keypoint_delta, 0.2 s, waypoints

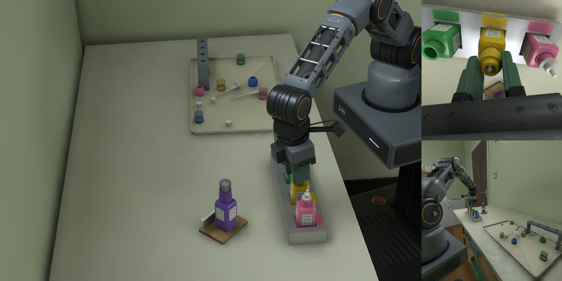R 163 968 1216, 14 99 5, 35 0 -94, 27. Base. Camera 1082, -2 58 81, 100 3 0

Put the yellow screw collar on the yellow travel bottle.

R500505499510500477491500527 B500500500
